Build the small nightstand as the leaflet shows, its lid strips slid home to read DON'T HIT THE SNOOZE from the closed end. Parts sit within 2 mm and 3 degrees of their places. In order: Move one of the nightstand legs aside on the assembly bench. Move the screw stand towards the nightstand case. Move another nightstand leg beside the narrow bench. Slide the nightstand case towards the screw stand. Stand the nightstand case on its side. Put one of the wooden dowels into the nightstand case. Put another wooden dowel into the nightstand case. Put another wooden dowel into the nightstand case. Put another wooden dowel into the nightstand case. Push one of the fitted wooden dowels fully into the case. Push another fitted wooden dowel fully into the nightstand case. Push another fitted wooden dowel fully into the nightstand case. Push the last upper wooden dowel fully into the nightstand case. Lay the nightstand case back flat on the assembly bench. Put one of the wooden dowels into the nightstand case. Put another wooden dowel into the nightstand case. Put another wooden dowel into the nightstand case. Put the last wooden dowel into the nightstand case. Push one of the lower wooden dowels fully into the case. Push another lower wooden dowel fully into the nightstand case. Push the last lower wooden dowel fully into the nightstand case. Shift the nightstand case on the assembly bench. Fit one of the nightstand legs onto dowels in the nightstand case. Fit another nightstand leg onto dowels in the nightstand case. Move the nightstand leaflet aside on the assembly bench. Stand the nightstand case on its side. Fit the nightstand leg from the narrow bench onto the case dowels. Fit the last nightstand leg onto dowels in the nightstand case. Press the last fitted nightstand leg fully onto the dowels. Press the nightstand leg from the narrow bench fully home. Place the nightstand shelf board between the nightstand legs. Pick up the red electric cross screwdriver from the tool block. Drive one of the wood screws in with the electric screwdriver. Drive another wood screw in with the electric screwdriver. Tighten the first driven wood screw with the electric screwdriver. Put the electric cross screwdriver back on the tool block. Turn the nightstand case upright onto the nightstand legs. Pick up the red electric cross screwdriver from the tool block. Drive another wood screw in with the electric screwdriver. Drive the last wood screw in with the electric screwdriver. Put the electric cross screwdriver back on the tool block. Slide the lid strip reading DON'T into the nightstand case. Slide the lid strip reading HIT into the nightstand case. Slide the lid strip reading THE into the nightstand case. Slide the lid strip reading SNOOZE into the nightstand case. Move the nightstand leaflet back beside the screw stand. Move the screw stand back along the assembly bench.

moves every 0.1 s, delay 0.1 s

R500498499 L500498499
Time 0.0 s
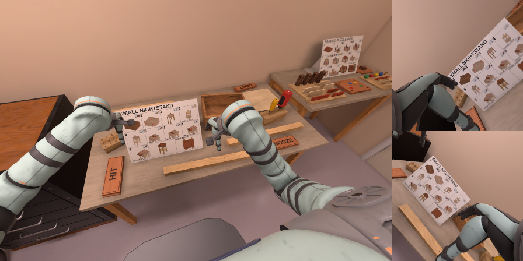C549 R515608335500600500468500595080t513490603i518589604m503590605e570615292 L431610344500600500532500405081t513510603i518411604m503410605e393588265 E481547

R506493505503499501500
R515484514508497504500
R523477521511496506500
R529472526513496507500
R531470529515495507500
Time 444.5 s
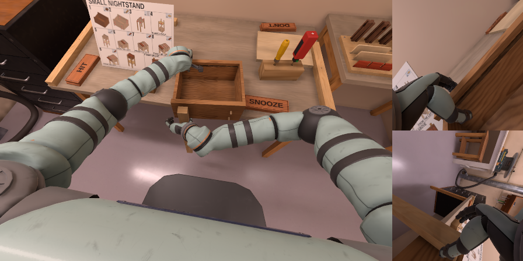C566 R481637324508558581401511503064t512501605i518577606m504578605e569584289 L488634398502597526490526404044t512489605i518432605m504432606e438587308 E509558

R500489499500502503500e502497502 L500488496
R500480499500504506500e505495502 L498478493
R500469500499505508500 L497468490500500499500
R501460501499507511500 L486463489499498498500
R504453502499509513500 L470465488499496497500
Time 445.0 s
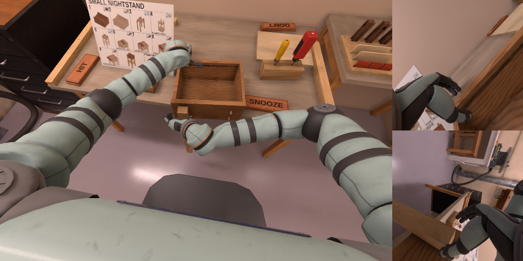C566 R481629324508559580400503508064t512501605i518577606m504578605e571582290 L487625396503597526491526404044t512489605i518432605m504432606e433586307 E509558

R507449504498510514500e513496499 L459470488498495496500e462496493
R510449506498510515500e513494499 L453473489498494495500e460494491
R513450507499510515500e514495499 L452475489498494494500e462494489
R517450508499510515500e514495498 L452475489498494494500e464493488
R520451509499510514500e514494498 L452475490498493495500e466490487
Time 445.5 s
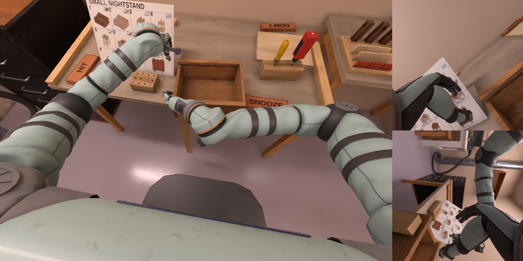C566 R485603327505564577406477526064t512501605i518577606m504578605e578580289 L466610390509597524502524403044t512489605i518432605m504432606e412585303 E509558

R522452511499510514500e514493498 L451475490498493495500
R525454512499510514500e515492498 L451475489498494495500
R527456513499510514500e516490498 L452475489498494495500
R529457514499510513500 L452475489498493495500
R531459514499510513500 L453475489498493495500
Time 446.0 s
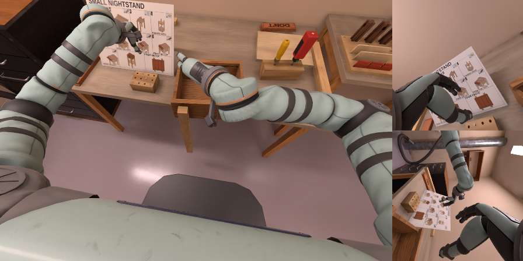C566 R497578334502567574422455543064t512501605i518577606m504578605e587575288 L439597385516596522516520403044t512489605i518432605m504432606e393578294 E509558

R533461515499510513500 L453474489498494495500
R535463516499509512500 L453474489498494495500
R536465516499509512500e520485494 L452475489498494495500
R537467516499509512500 L453475490498494495500
R539468517499509511500 L452475490498493495500
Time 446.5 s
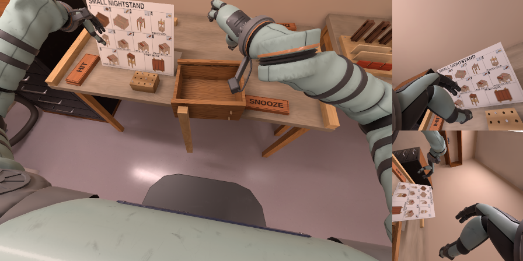C566 R515557342498570572443440556064t512501605i518577606m504578605e597569286 L413584380523595521529514405044t512489605i518432605m504432606e379568283 E509558

R540469517499510511500 L453475489498493495500
R541472517499510512500 L453475488498494495500
R542474518499510512500 L453475489498494495500
R543477518499510512500 L453475489498494495500e495487493
R543481516499511512500 L453475489498493495500
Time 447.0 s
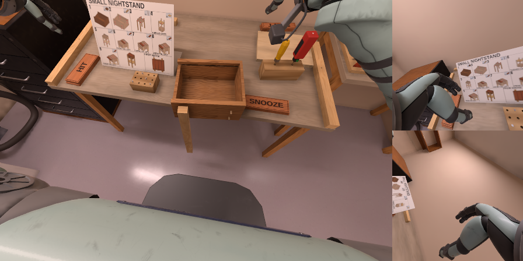C566 R537542353494571570468432566064t512501605i518577606m504578605e606563281 L387571374531593520541506409044t512489605i518432605m504432606e372557275 E509558

R536487512500511511500 L458477490498494496500
R525494506500509509500 L466482491499495497500
R514498502500506506500 L478487494499497498500
R506499500500503503500 L491494497
L499498498
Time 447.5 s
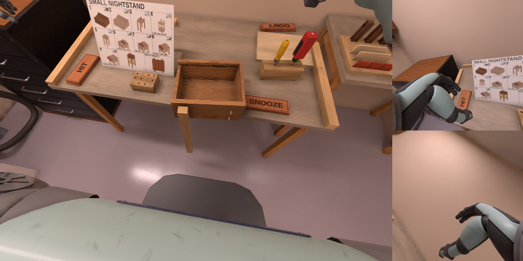C565 R553537359493571570493430571064t512501605i518577606m504578605e610563277 L366561370537591521549500413044t512489605i518432605m504432606e370551273 E509558

hold
hold
B500501499
B501506496
B501513492
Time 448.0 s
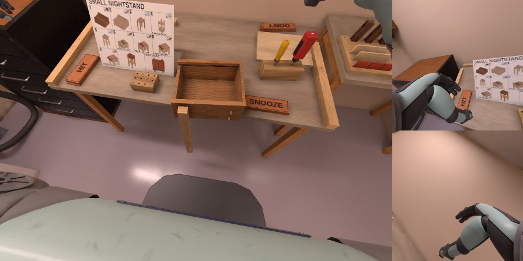C565 R553537359493571570494429571064t512501605i518577606m504578605e610563277 L366561370536591521549500413044t512489605i518432605m504432606e370551273 E509558

B502519488
B503526484
B504532479
B505538475
L499499499 B506543472
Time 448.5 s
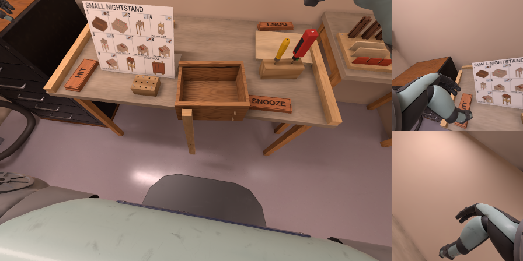C565 R553537359493571570494429571064t512501605i518577606m504578605e609563277 L366560370536591521550500413044t512489605i518432605m504432606e370551273 E509558

B507548469
B507553466
B508557463
R499498499 B509561461
B509564459
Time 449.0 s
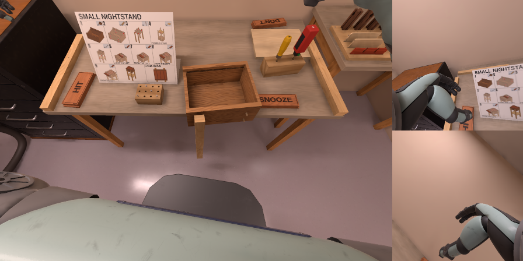C565 R553537359493571570494429571064t512501605i518577606m504578605e607563277 L366560370536591521549500413044t512489605i518432605m504432606e368551277 E509558

B509567456
B510569455
B511570455
B511571454
B510571454
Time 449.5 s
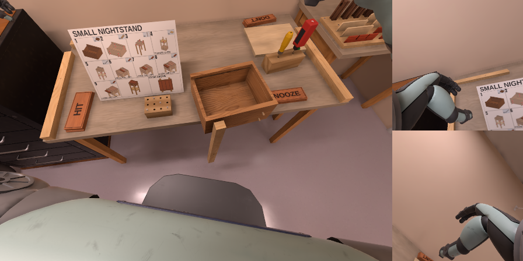C565 R553537359493571570494429571064t512501605i518577606m504578605e610563278 L366561370536591521549500413044t512489605i518432605m504432606e371551274 E509558

B510571454
B511570455
B510568456
B510566457
B509563459
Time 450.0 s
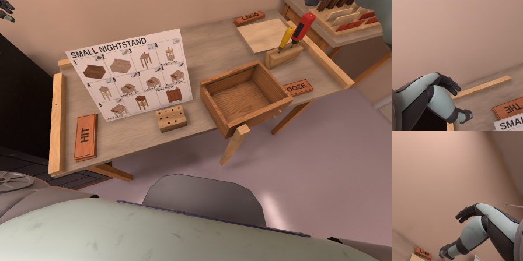C565 R553537359493571570494429571064t512501605i518577606m504578605e608563276 L366561370536591521549500413044t512489605i518432605m504432606e368551277 E509558

B509559461
B508555464
B507551467
B506547470
B505541473
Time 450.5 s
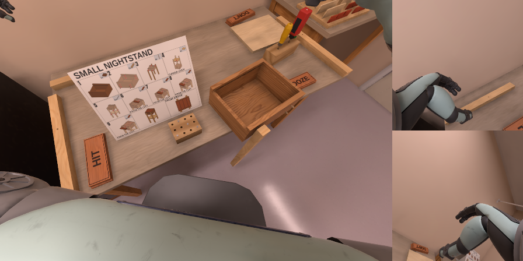C565 R554537359493571570494429571064t512501605i518577606m504578605e609563276 L366561370536591521549500413044t512489605i518432605m504432606e369550275 E509558

B505536477
B504530481
B503524484
B502517488
B501510493
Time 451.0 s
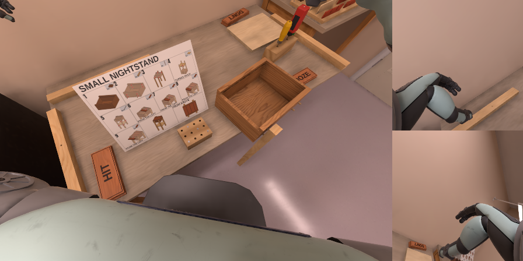C566 R554537359493571570494430571064t512501605i518577606m504578605e611563276 L366561370536591520549500413044t512489605i518432605m504432606e371550273 E509558

hold
hold
hold
hold
hold
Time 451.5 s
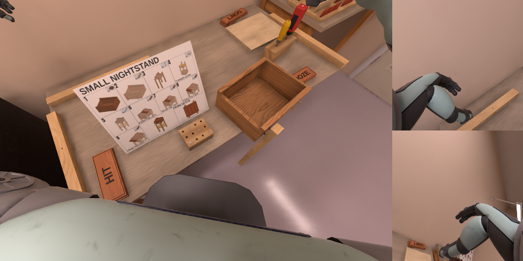C565 R553537359493571570494429571064t512501605i518577606m504578605e609563277 L366560370536591521549500413044t512489605i518432605m504432606e370551273 E509558

R499499499
R501503499e498507502 L501503499e500502501
R502510499e497517505 L502509499e499505500
R502518500e496526508 L502516499e498511500
R502523501499500500500e497531509 L502522500499500500500e498516500
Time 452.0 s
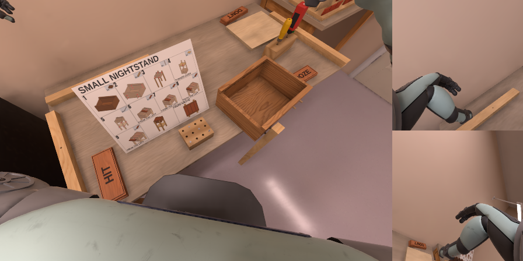C566 R553537358493571570494429571064t512501605i518577606m504578605e609565277 L366561370536591521550500413044t512489605i518432605m504432606e370549272 E509558

R501526501e497534508 L501526500e498518499
R500525500e498531507 L500524499e498518499
R501520498e500527507 L500519498e498517500
R501518497e500525509 L501517497e499518501
R501518498e500526510 L502518498e499519502
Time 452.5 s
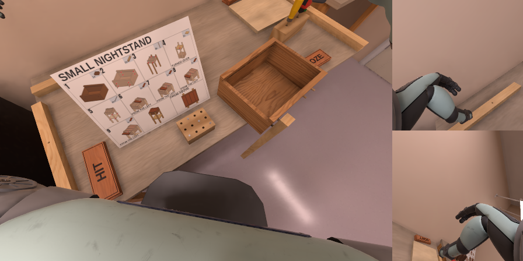C569 R552538352493572569494430571064t512501605i518577606m504578605e607568274 L364562363536591520550499413044t512489605i518432605m504432606e367545263 E509558

R501519499e500526510 L502519499e499521502
R501519500e500525510 L501518499e500523503
R501518499e500525510 L500518498e500524503
R501517497e500524511 L501517497e500524503
R500516497e501523512 L502516497e500526504
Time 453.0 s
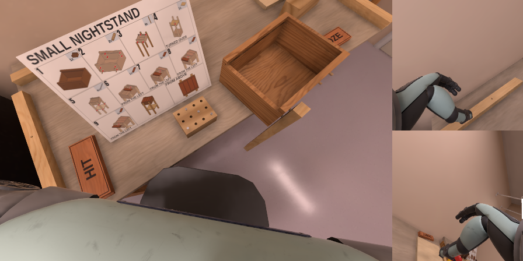C573 R550535344492572569493430571064t512501605i518577606m504578605e606567271 L363558355536591520550499413044t512489605i518432605m504432606e365543255 E509558

R500515497e501521513 L501514497e500527505
R501510497501500500500e501517514 L501509497e500525505
R501503496e501510511 L501503497501500500500e500515504
R500497496e500502505 L501497497
hold
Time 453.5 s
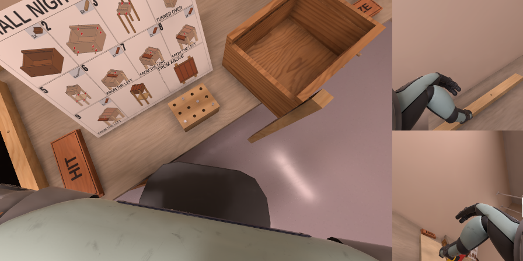C577 R549527335492571570493430571064t512501605i518577606m504578605e606562270 L361550345536591521550500414044t512489605i518432605m504432606e364541248 E509558

hold
hold
hold
L501500500 E505493
E522471
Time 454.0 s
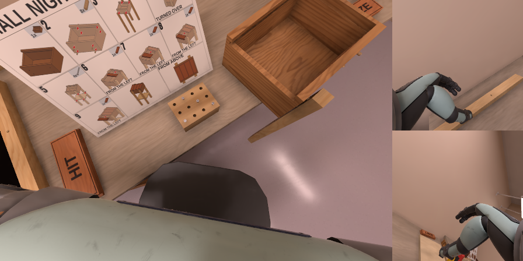C577 R548526335492571570493430571064t512501605i518577606m504578605e606562271 L361550345536591521550500414044t512489605i518432605m504432606e364541248 E509558

E547438
E572407
E586389
E586389
E570409
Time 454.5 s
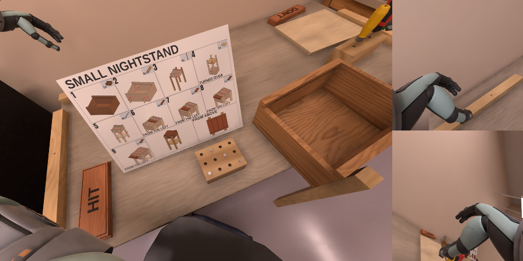C556 R572532313510571570511430570064t512501605i518577606m504578605e611567237 L393556370540591511527500404044t512489605i518432605m504432606e372547275 E524539

E544443
hold
hold
hold
hold
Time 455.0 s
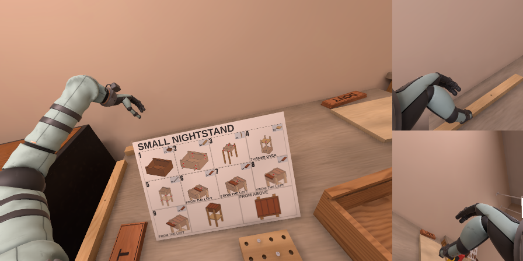C535 R589539290527571565527430566064t512501605i518577606m504578605e609575205 L429563388542591501503500400044t512489605i518432605m504432606e385554301 E538520

hold
hold
L504513505t500503500i500498500m500498500
L508529512t500508500i500492500m500492500
L511540516t500510500i500491500m500491500
L513544518501499500500
